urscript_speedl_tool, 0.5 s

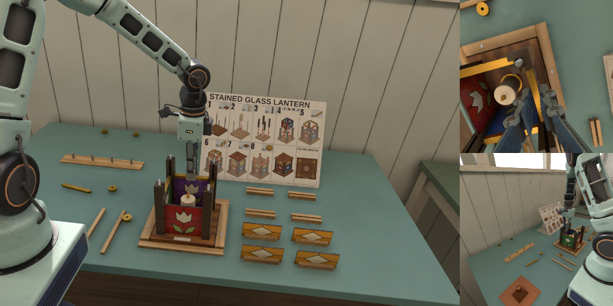R -66 514 743, 1 100 0, 7 0 100, 11. Base. Camera 657, 4 51 86, 100 -8 0

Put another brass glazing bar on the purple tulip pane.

speedl(in_tool([0.000, 0.000, 0.000, 0.00, 0.00, 0.00]), a=5)
rq_move(202)
set_base([0.000, 0.000, 0.000])
